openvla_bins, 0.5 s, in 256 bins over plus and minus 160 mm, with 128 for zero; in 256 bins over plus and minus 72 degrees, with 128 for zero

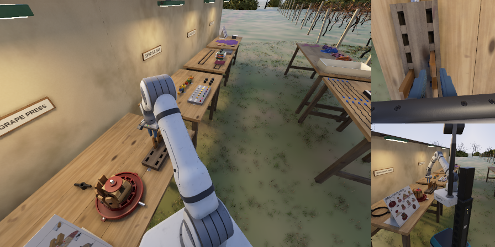R -216 77 933, 0 74 67, -93 -25 27, 24. Base. Camera 844, 0 -75 -67

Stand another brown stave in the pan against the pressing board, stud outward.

128 143 142 128 129 129 55 128 128 128
